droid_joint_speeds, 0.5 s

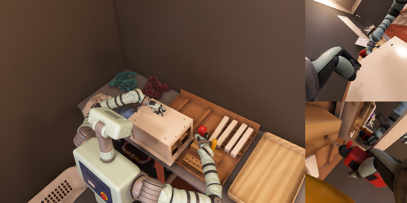R joints 44 56 -41 101 55 -16 -63, 629 -169 176, 96 4 -27, -4 100 0, 13, tips 12 19 106, 19 50 100, 4 40 97. L joints 60 54 -32 110 110 -59 0, 507 60 296, 16 -45 -88, -29 83 -47, 0, tips 18 -37 67, 14 -40 105, 5 -37 62. Torso joints 220. Base. Camera -223 -627 1373, 50 52 -69, 65 -75 -9

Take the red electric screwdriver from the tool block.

[0.03, 0.18, 0.20, 0.29, 0.10, -0.30, 0.27, 1.00, 0.000, 0.000, 0.000, 0.000, 0.000, 0.000, 0.000, 0.000, 0.000, 0.00, 0.00, 0.00, 0.00, 0.00, 0.00, 0.00, 1.00, 0.000, 0.000, 0.000, 0.000, 0.000, 0.000, 0.000, 0.000, 0.000, 0.000, 0.000, 0.000, 0.000]
